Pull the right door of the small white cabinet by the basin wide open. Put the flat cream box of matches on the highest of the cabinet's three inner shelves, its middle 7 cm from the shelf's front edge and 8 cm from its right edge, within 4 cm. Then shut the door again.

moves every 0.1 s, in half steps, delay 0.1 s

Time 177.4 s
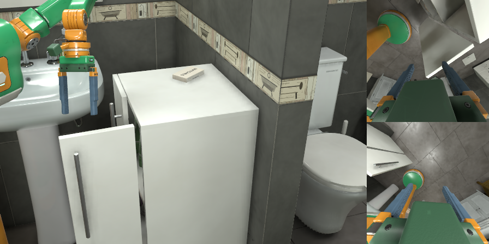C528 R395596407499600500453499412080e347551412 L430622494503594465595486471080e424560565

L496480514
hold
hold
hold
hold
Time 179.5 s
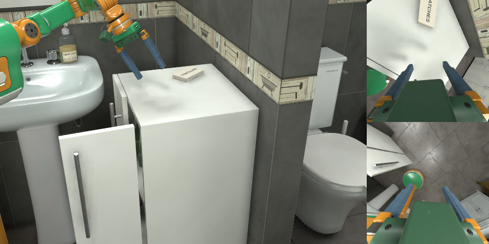C528 R395596407499600500453499412080e347551412 L477615544553585498579450464080e413577582

L531514564538508496500e519538493
L529512553538508498500e523538490
Re500496500 L528506543540510498500e525528484
L526498534540512498500e530522481
Re501502502 L525486530542512499500e529514477
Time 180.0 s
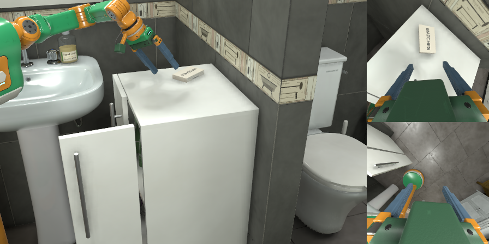C528 R395596407499600500453499412080e347550412 L485619558555581521574465443080e418585579

L523480523539510500500e531508477
L520474518535508499500e527502478
L517474515532506498500e521498483
L513476514527506499500e516494486
L510476511521504497500e513496489
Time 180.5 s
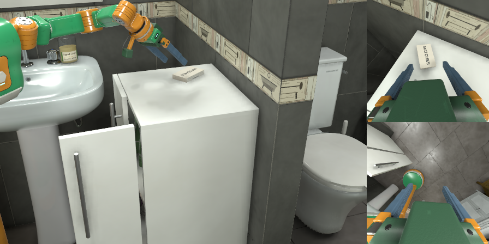C528 R395596407499600500453499412080e347550412 L491613564557571542569487429080e424585574

L504480507515502498500e510496492
L501488502511502499500e508500494
Le505500497
hold
hold
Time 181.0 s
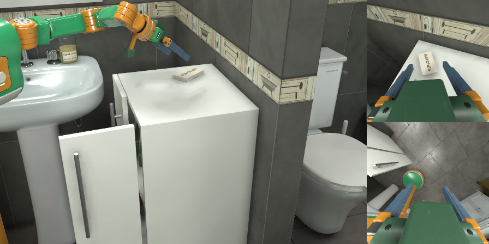C528 R395596407499600500453499412080e347550412 L493610565558566548568494426080e425585573

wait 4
L496498499
hold
hold
L503514505501498502500
L510530511503494503500
L518546517503492505500
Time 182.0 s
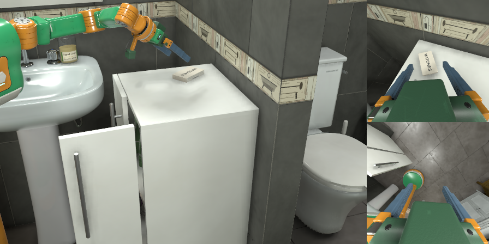C528 R395596407499600500453499412080e347550412 L494613566556566550569496428080e426585572

L522558520505492505500
L521554522
L518546519501498502500
L510534515
L506524508
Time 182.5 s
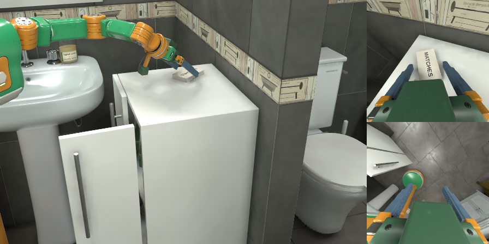C528 R395596407499600500453499412080e347550412 L500627572551566555573501431080e428589570

L501512502
hold
hold
L498498501500500500480
hold
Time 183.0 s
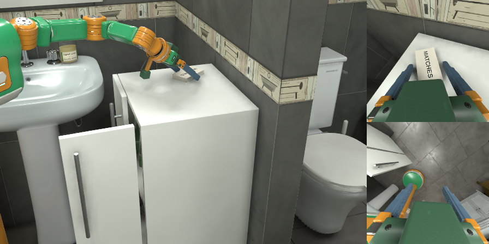C528 R395596407499600500453499412080e347550412 L500628572551566554572501431068e428589570

hold
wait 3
L496498499501500498497
hold
hold
L498500499500500500497
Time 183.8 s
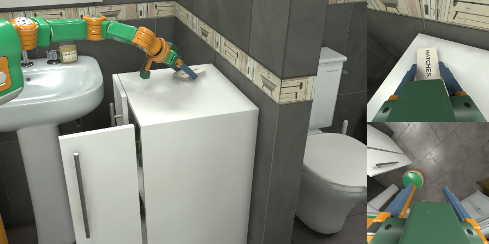C528 R395596407499600500453499412080e347550412 L500628572552566555572500431057e428589570

hold
hold
L497490497498502499500
L492474492494504498500
L485460479492508500500
L474454464489512501500
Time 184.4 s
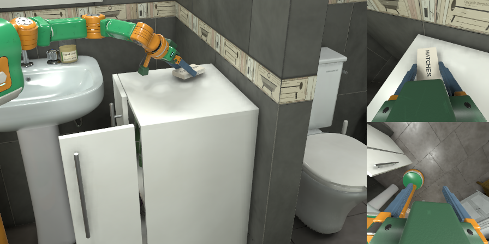C528 R395596407499600500453499412080e347550412 L499623570554568550570497429057e426588571

L459462445486516507500
L445478427485520510500
L436492415486522515500
L431498409485524517500
L430498407485526517500
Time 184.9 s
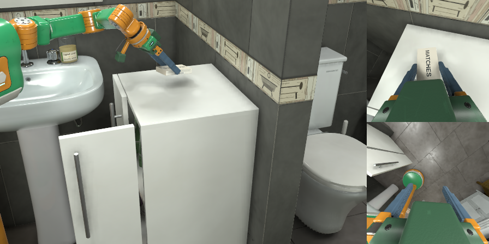C528 R395596407499600500453499412080e347550412 L484618550555578530555493417057e425585573

L427498408485526519500
L428498406483526518500
Re504500501 L428496406483526518500e519492476
L426496406483526518500e523490469
L425496408485526519500e521484468
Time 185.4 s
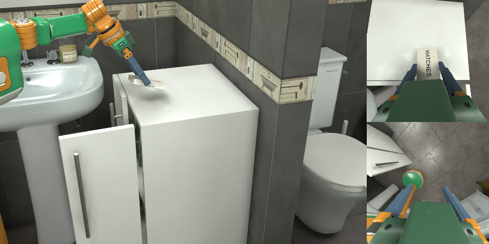C528 R395596407499600500453499412080e347550412 L466617524547588505535487407057e430584567

L425498408485526519500e521478466
L425500408485526519500e523484461
L429516417488522515500e522492458
L439540432493518511500e520508458
L454566457503510505500
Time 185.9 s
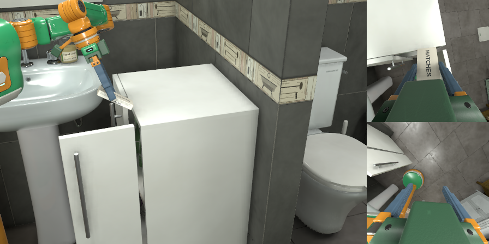C528 R395596406499600500453499412080e347550412 L448620501534593488517481403057e436581556

L471590484511500499500
L484602504516494494500
L493606517519490491500e507536467
L496606522519490491500
L498606522520490489500
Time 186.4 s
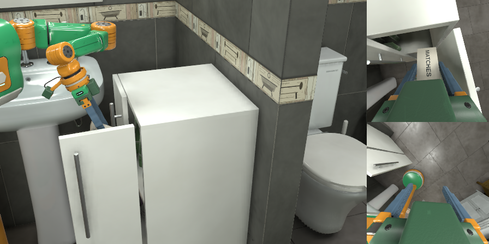C528 R395596406499600500453499412080e347550412 L445648502541591505522495403057e438592546

L496606522522488489500
L496606522522488489500e493550450
L499600520520490489500e490542452
L499590518517492490500
L498574516512492493500
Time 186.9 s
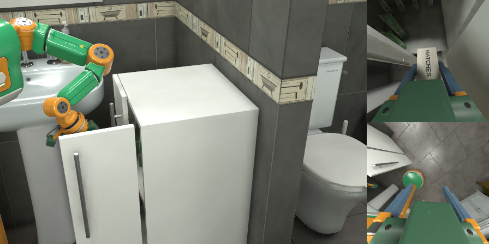C528 R395596406499600500453499412080e347550412 L445676507548583527533512406057e436606533

L497552512510494494500
L498528506
L499510504
hold
hold
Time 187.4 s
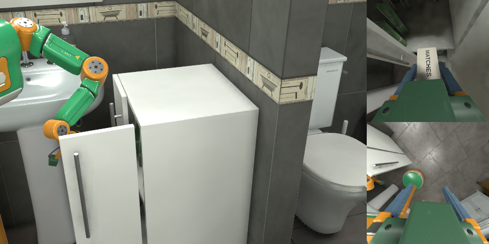C528 R395596406499600500453499412080e347550412 L445683509550580533535515408057e433611530

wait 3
L499500502
hold
hold
L509508505499500496500
L521514506499502489500
L535522507496504484500
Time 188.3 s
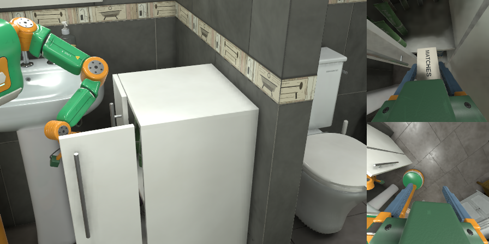C528 R395596406499600500453499412080e347550412 L447685509553579532535514408057e433612530

L549530511493504480500
L562532515493504480500
L571530515494504482500
L575526514496504484500
L573522513495502488500
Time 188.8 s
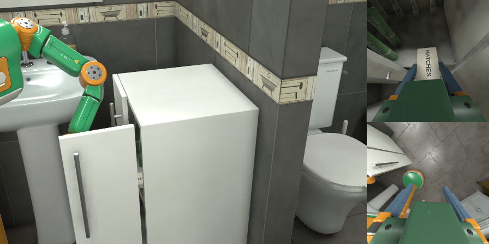C528 R395596406499600500453499412080e347550412 L465693513567570527534504406057e431615532

L567520512496500491500
L561518512498500493500
L544518507
L526518505499500498500
L512516503
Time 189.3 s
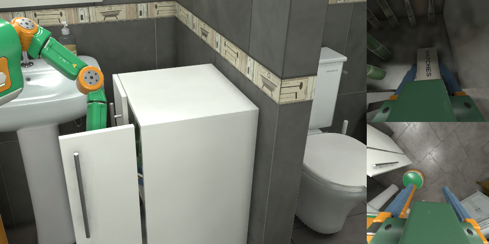C528 R395596406499600500453499412080e347550412 L479698515570566526534501406057e428618529

L504516501
L500512500
hold
hold
hold
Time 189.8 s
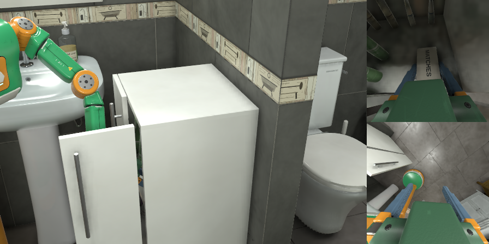C528 R394596406499600500453500412080e347550412 L480699516571565526534500406057e427619528

L499508502499500504518
hold
hold
hold
L501506496
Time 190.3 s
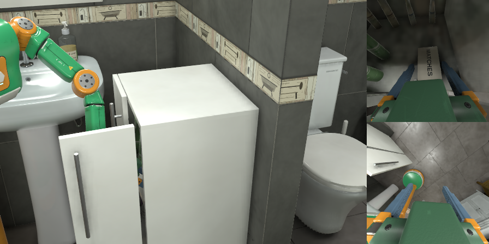C528 R394596407499600500453499412080e347551412 L479700516571566526535500406074e427619528

L493492494
L480474490
L456464493502500507500
L430464492505498512500
L409466490507496519500
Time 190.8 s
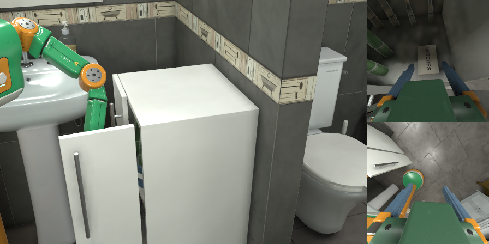C528 R395596406499600500453499412080e347550412 L471693513567569527534503406075e431614532

L400466488508496523460
L404454487508500525460
L415438486507502527460
L435420487503506528460
L453406490500508525469
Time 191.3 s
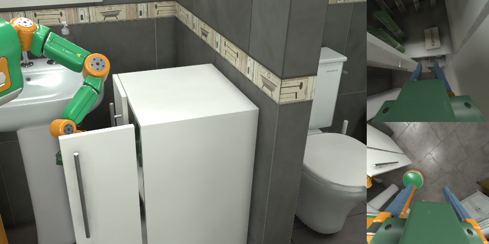C528 R395596406499600500453499412080e347550412 L447678509549582529530515406009e435606533

L466400489498508522500
L474398487494506521500e518430511
L480398482491502518500e516416509
L485398479488498515500e508420508
Re502498501 L488398474484496512500e501428511
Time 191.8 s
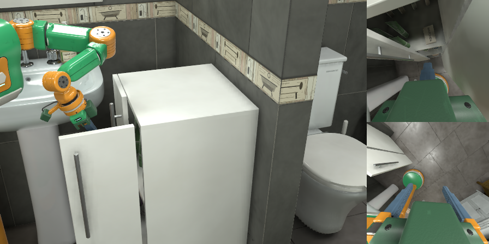C528 R395596406499600500453499412080e347550412 L440650503535592519523511403000e440587538

L492400467483494510500e497426510
L498408452479492509500e494436500
L502420432475492510500
L505442412475496510500
L506466398475498510500
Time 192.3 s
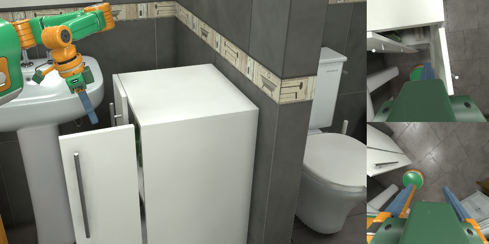C528 R395596407499600500453499412080e347550412 L440628487524597501528494404000e439573536

L506484398477498510500
L505498410479498509500
L500526438485498510500
L496548468493498512500
L496550491497500510500
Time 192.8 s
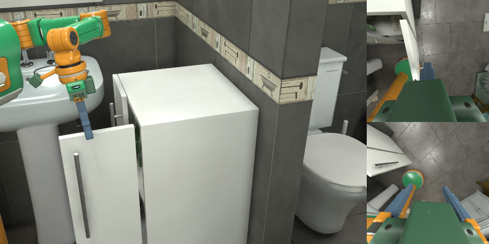C528 R395596406499600500453499412080e347550412 L441632467514598488532485407000e439577525

L496540501500500506500
L497522503
hold
hold
hold
hold
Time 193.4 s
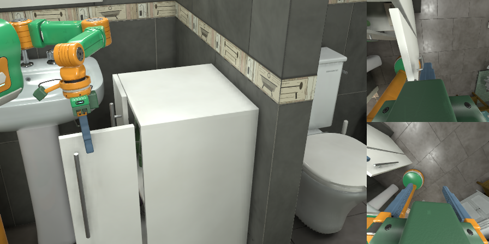C528 R395596406499600500453499412080e347550412 L441637467511599489532486406000e439580525

L495500519
L488500536
L484498552503498503500
L482498561507494504500
L483500570510492503500
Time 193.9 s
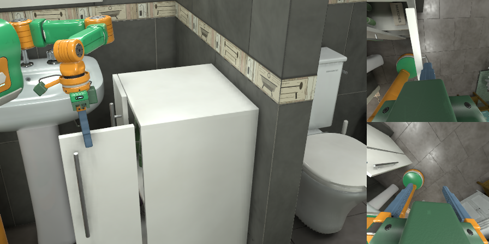C528 R395596406499600500453500412080e347550412 L438637476510599491534488407000e440580533

L488500577509492505500
L495500579511492505500
L506500578513494506500
L519500576513494506500
L528500572512492503500
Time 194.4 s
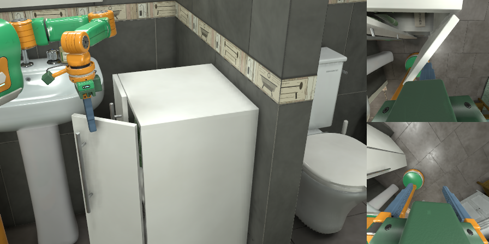C528 R395596406499600500453500412080e347550412 L439637497506600500541498409000e438580547

L538500566512492503500
L544500559512492503500
L547502550510494503500
L546502537508496500500
L535500526506496500500
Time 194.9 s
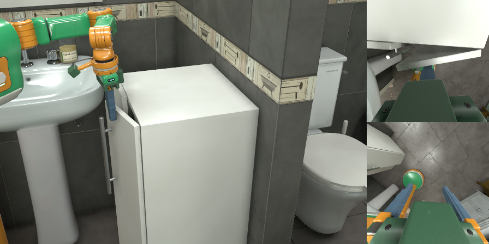C528 R395596407499600500453499412080e347550412 L451637511503600509546506411000e436581555

L523500514
L514498508
L505496505
L485488500
L467478493e500480494
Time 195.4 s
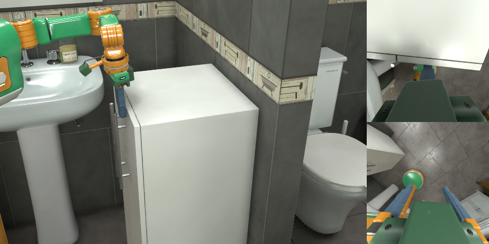C528 R395596407499600500453499412080e347550412 L453636513503599510547507412000e436581555

L456460488e501474490
L452444485502500501540
L452436485499500502540
L454436488499502502540e495458486
L461448490499502502540e492454490
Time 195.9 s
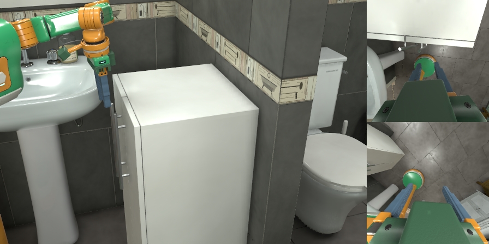C528 R395596406499600500453499412080e347550412 L441621509503599510546507412053e436572553

L473464493499500502527e492464492
L486480498
hold
L498500501
hold
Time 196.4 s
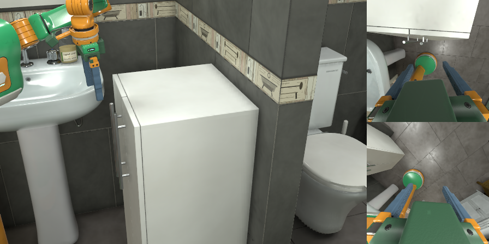C528 R395596406499600500453499412080e347550412 L438616508503599510546507412080e434567552

hold
hold
hold
hold
hold
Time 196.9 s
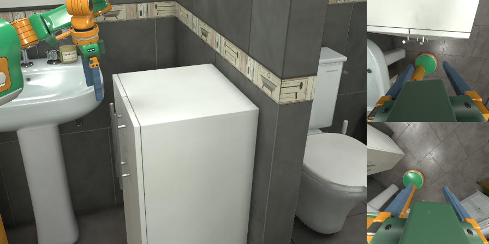C528 R395596406499600500453499412080e347550412 L438616508503600510546507412080e434567552

hold
hold
hold
hold
hold
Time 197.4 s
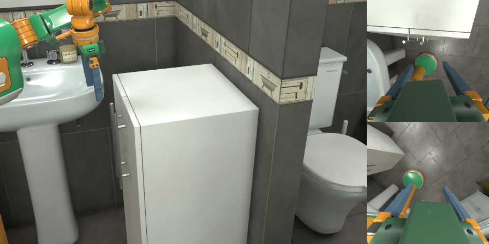C528 R395596406499600500453499412080e347550412 L438616508503600510546507412080e434567552

done
